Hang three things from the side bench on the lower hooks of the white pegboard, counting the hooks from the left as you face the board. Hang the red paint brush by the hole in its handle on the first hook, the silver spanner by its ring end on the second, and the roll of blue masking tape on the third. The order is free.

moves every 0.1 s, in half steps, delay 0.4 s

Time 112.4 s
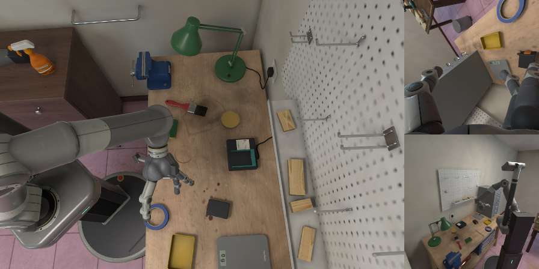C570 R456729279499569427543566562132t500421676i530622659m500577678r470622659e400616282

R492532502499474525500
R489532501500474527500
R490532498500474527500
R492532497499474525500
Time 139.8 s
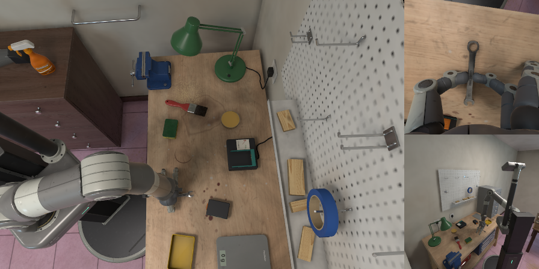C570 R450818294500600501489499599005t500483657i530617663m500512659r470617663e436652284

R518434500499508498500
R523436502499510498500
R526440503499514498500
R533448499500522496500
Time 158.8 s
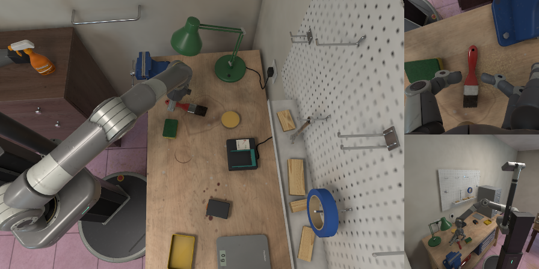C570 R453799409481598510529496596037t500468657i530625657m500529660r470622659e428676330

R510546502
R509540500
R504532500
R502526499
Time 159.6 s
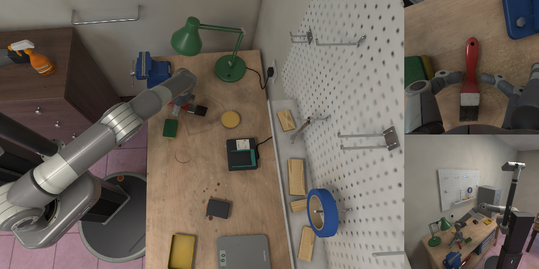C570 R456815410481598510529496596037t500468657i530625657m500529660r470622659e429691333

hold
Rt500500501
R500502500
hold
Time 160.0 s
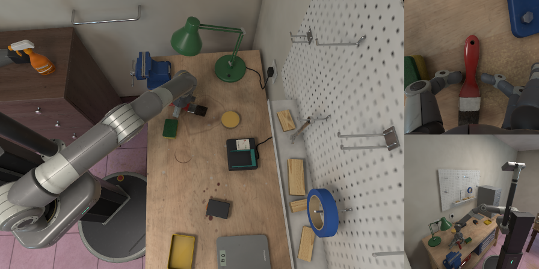C570 R456818410481598510529496596037t500468657i530625657m500529660r470622659e429693334

hold
R500500500t500505500m500495500r500503497
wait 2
R500498500t500503500m500495500r500503497
Rm500495500
Rt500502500
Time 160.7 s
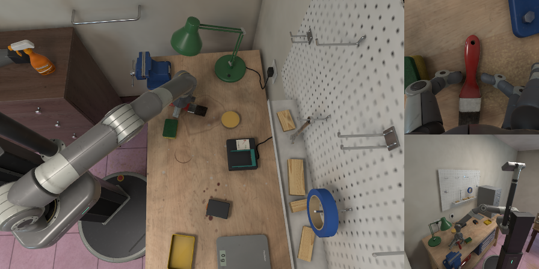C570 R456818410482598510529496596036t500469658i530625657m500529660r470622659e429693334

Rt500503500m500495500
Rt500504500m500495500
Rt500504500
Rt500504500m500495500
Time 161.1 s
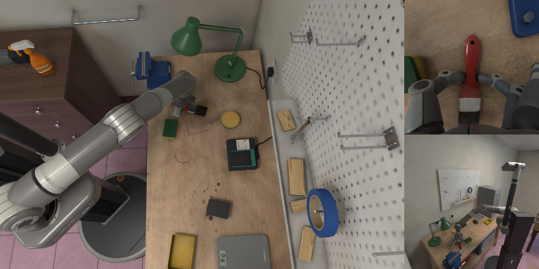C570 R456818410481598510529496596024t500474658i530625657m500522660r470621660e429693334

Rt500502499i500499501m500496498
Rt500507496i500494505m500487493r500500499
Rt500512492i500493506m500480487r500497503
Rt500513492i500492506m500479486r500494505
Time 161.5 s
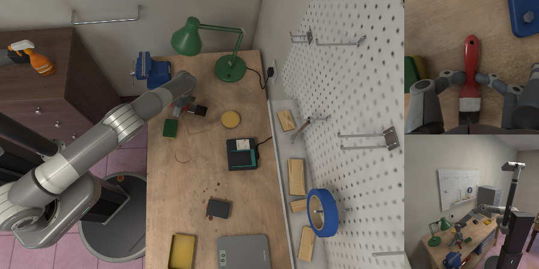C570 R456818410482598510529496596017t500477658i530625657m500517660r470621661e429693334

R499500498t500514493i500492506m500477487r500492506
Ri500492506r500491506
R499500498i500492505r500491506
R499494498i500492505m500477486r500492506
R498484496i500492505r500492505
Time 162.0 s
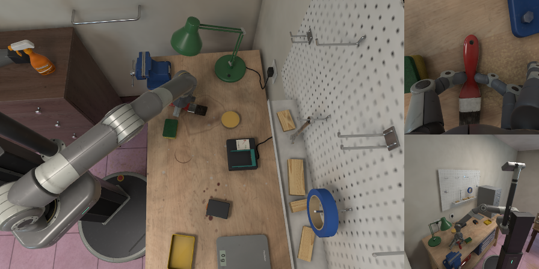C570 R456818410482598510529496596014t500478657i530618662m500516659r470619662e429693333

R497466495i500492505r500492505
R499450489i500492505m500477485
R501436484500504500500i500492504r500493504
R502428481501506497500i500494503r500493504
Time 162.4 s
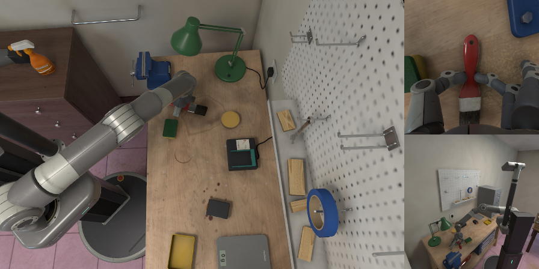C570 R456817410482598510529495596013t500479657i530608669m500515660r470613667e429691333

R504426480500508496500
R506428481501514493500i500497501r500496502
R509430482502520490500
R513430482504524489500
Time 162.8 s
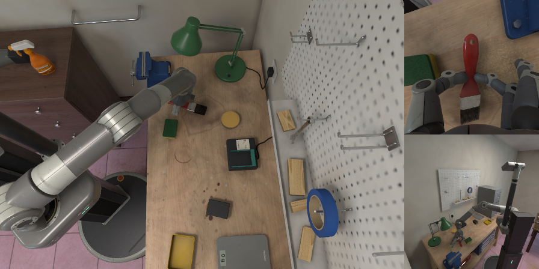C570 R456808408482598511531495595013t500479657i530600674m500515660r470605671e429682330

R516432483505526488500r500498501
R517434485504530487500
R518436487506532486500
R519436488509532487500
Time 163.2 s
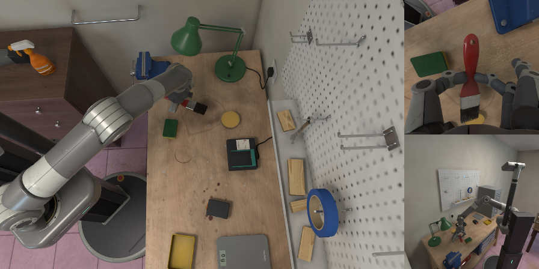C570 R458790403491599514542491590012t500479657i530594676m500515660r470599675e426660323

R520436486511532486500
R520436486511532486500
R517436489513532487500
R519436488516530488500
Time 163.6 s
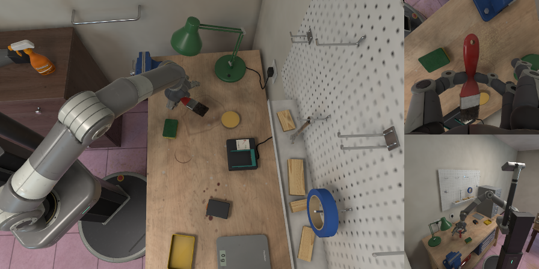C570 R463775400505598520561481577012t500479657i530594676m500515660r470597676e418645319

R520438486516530488500
R520438486516530488500
R519436488517530489500t500512494m500477483r500499500
R519436488520530490500
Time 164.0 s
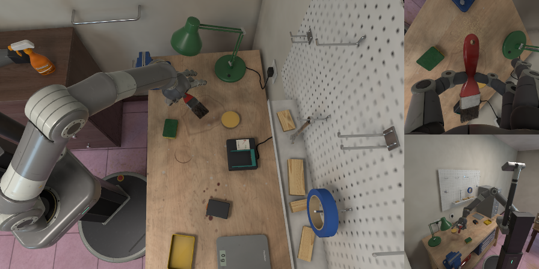C570 R467761398521594527575467557012t500479657i530594676m500515660r470597676e407632316

R520438486521530489500
R520438486521528489500r500498500
R521438488521528492500
R524438486521528494500
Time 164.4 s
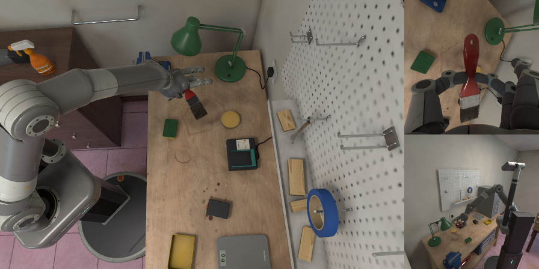C570 R472748395534588532582455536012t500479657i530594676m500515660r470597676e398625314

R528438484521528498500
R530438483521528501500
R533438481520528504500
R534438483517530507500
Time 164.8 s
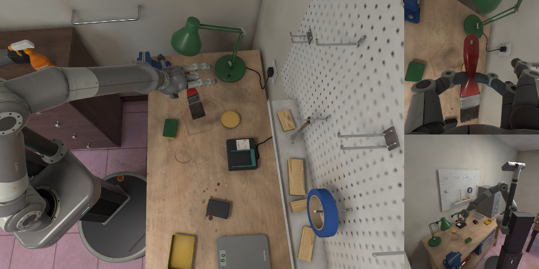C570 R477734392548580537584446508012t500479657i530594676m500515660r470594676e387619313

R538436481515530508500
R539438480514530511500
R541438479515532513500
R543436479515532513500
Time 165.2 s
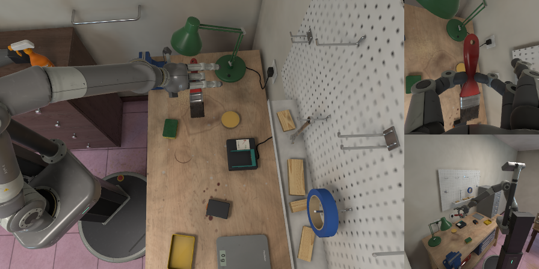C570 R485718388556573538583448477012t500479657i530594676m500515660r470594676e380615309

R541438479514532511500
R541438479514532511500
R541438479514532511500e513502498
R542436477514532511500e517504498
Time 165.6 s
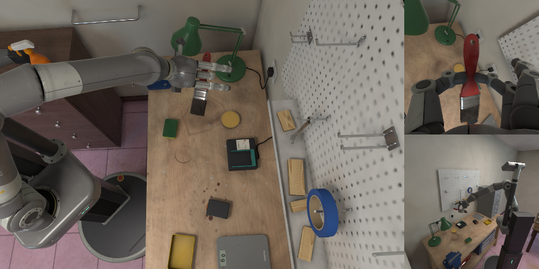C570 R492706384558574534579458455012t500479657i530594676m500515660r470594676e380614307

R544436476514532511500t500512495m500476482
R541438479515532508500
R542440481514532506500
R545442482513528507500
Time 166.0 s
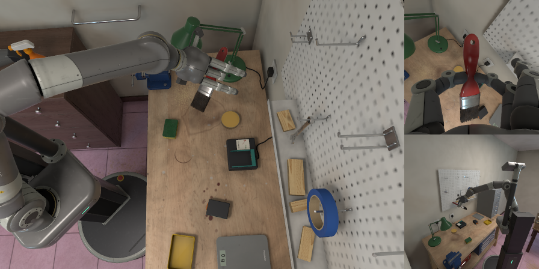C570 R503691379559576527566473430012t500479657i530594676m500515660r470594676e382614307

R547450483512526505500
R549456487511522504500
R551462490508518503500
R553468494505512502500
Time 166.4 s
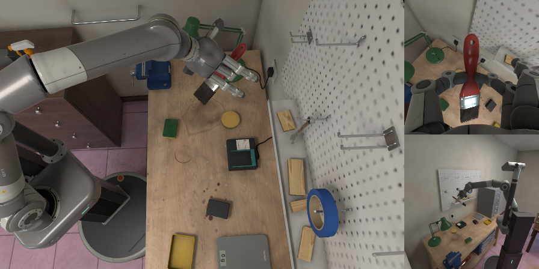C570 R511679375560577522551485415012t500479657i530594676m500515660r470594676e385616309

R556478497503506501500
R558484500503502501500
R550488502
R538492501
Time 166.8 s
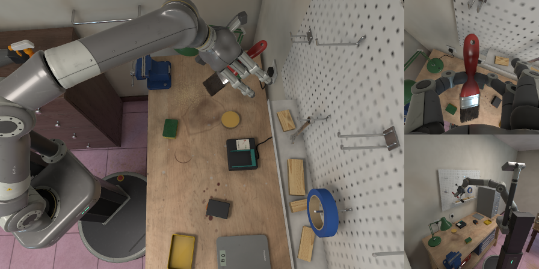C570 R524668371560578517534495406012t500479657i530594676m500515660r470594676e397624314

R524492499
R515494499
R507496501
R504498500
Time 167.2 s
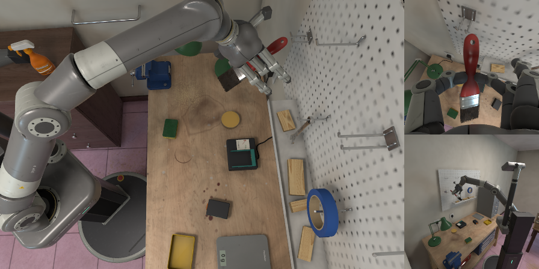C570 R535664371559579517532496405012t500479657i530594676m500515660r470594676e410635317

hold
Rt500511496m500476481
hold
hold
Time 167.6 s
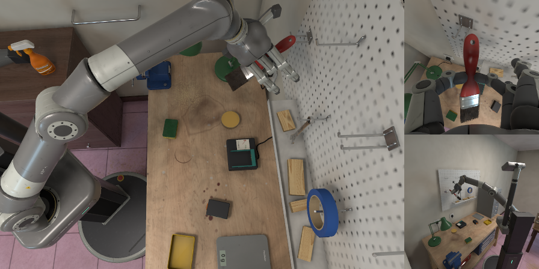C570 R539664372559579517533496406012t500479657i530594676m500515660r470594676e413638317

R499502507496504497500
R500506513493506495500
R501510520489506492500
R503510523488508490500
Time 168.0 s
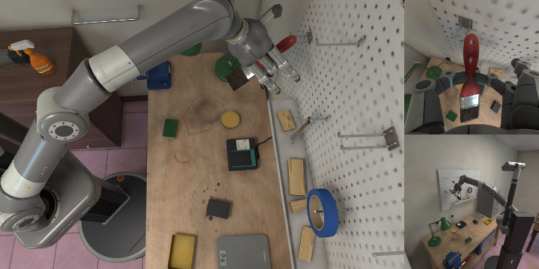C570 R539664371560578517533496406012t500479657i530594676m500515660r470594676e413638317

R504508521488508490500
R501506515491506491500
R500506509
R501504502497502499500
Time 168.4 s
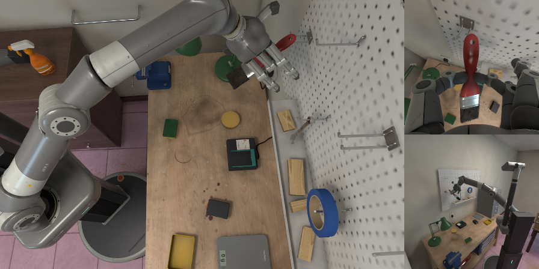C570 R539665374563577512529491405012t500479657i530594676m500515660r470594676e412640320

R504506498
R504510500
R503508501
R502506499
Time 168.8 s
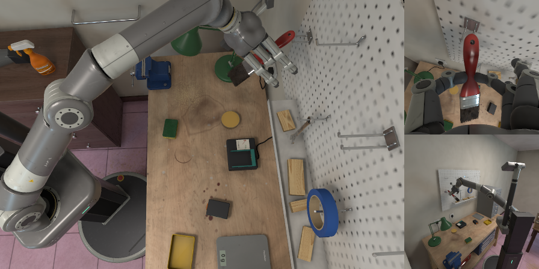C570 R540667378568574504524483404012t500479657i530594676m500515660r470594676e413645326

R504508498
R506510499
R506512499
R504510500
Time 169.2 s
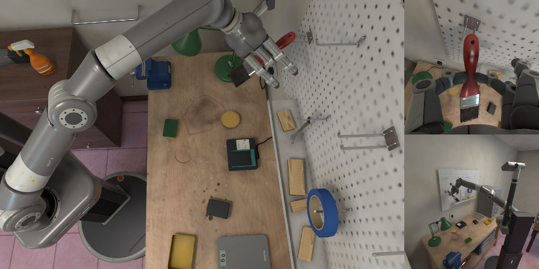C570 R541669378568574503523482404012t500479657i530594676m500515660r470594676e413646326

hold
Rm500475480
hold
hold
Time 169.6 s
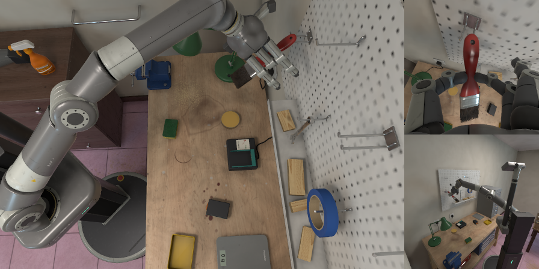C570 R542671378568574503524482404012t500479657i530594676m500515660r470594676e414647326

hold
R499500498e493502508
Re492504515
Re494508514
Re496510513
hold
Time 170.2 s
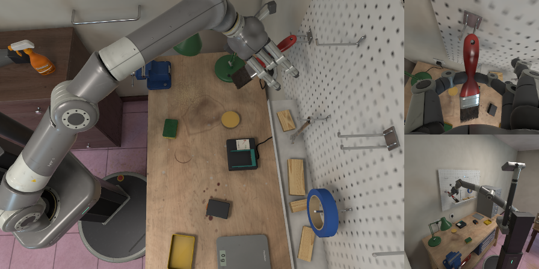C570 R542672378568574503523482404012t500479657i530594676m500515660r470594676e413647327

Re496510513
hold
Re496514513
hold
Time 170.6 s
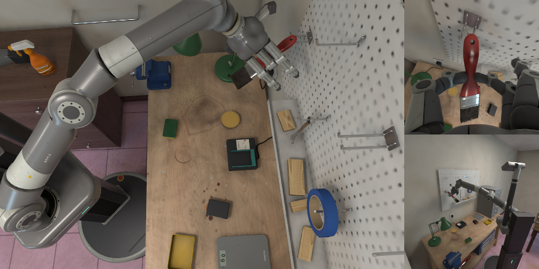C570 R542672378568574503524482404012t500479657i530594676m500515660r470594676e412648330

Re497516513
hold
Re500516513
Re500518513
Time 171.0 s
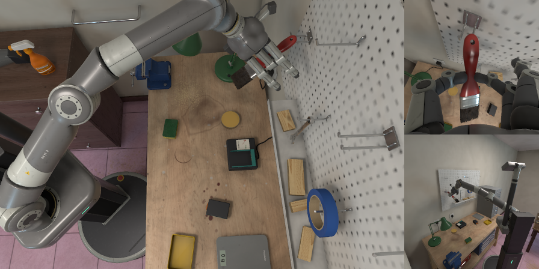C570 R542672378568574503523482404012t500479657i530594676m500515660r470594676e412651332

R500500500e502518508
Re503516505
Re502518508
Rt500510497m500475479e504518507
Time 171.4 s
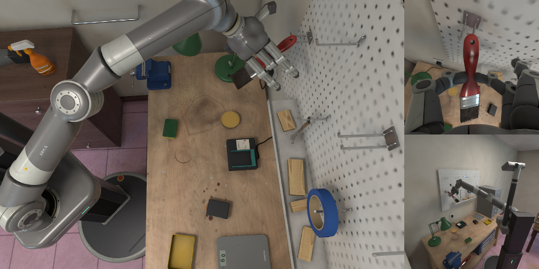C570 R542672378568574503523482404012t500479657i530594676m500515660r470594676e412654335

Re504520507
hold
Re504516504
Re508522503
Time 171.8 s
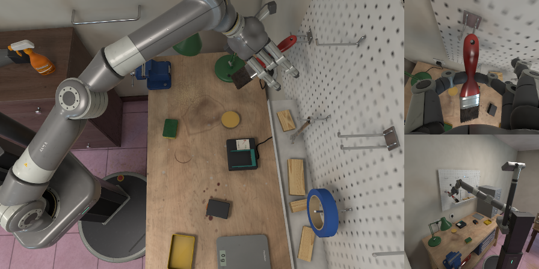C570 R542672378568574503524482404012t500479657i530594676m500515660r470594676e412658337

Re508520503
Re507518501
Re509518500
Re509518500
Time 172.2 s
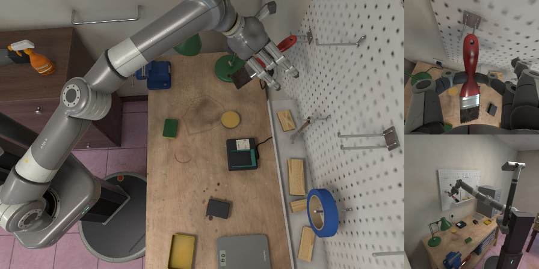C570 R542672378568574503523482404012t500479658i530594676m500515660r470594676e414662338

Re509518500
Re510518497
R502502499
R502506499
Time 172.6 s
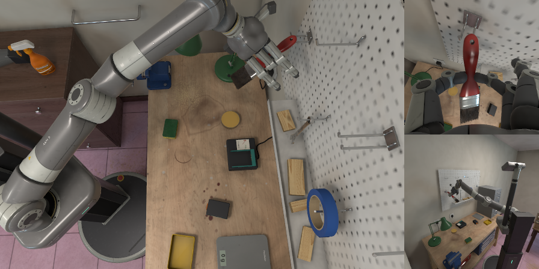C570 R542672378568574503523482404012t500479658i530594676m500515660r470594676e416666339

R502508499
R503510501
R504508500502500495500
R504510500505500488500
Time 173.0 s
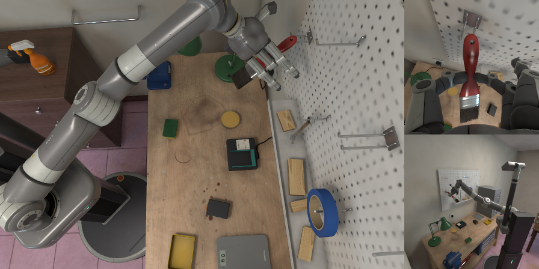C570 R543672378568574503523482404012t500479658i530594676m500515660r470594676e417668338

R504512503507500483500
R505512502506500481500
R507514501506500481500
R507514501508500480500
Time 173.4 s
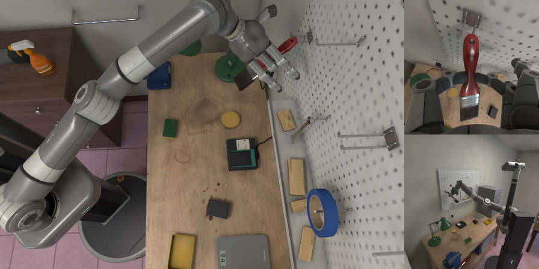C570 R544674378570572504523483404013t500479658i530594676m500515660r470594676e416671341

R508514503509500482500e473550527
R507514501507500483500e485562519
R509514500506500481500e494572514
R510516502508502480500e498574510
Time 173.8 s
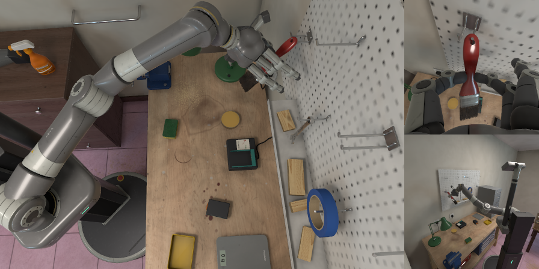C570 R546676379579561508521485403013t500479658i530594676m500515660r470594676e407680351

R511516504509500482500e495566507
R511514504509500482500
R511512504509500482500e497560499
R511512504508500480500t500513494e502566495
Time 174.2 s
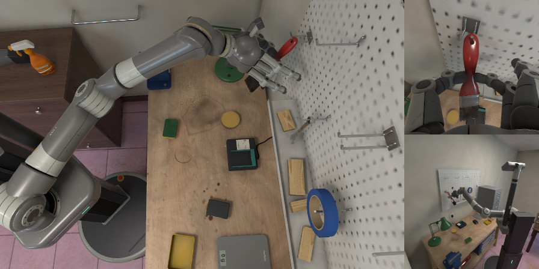C570 R548678379588546512519489402013t500478658i530594676m500515660r470594676e403696356

R513512503508500480500e501562493
R513512503507500483500
R514510502506498486500
R517506503505498488500
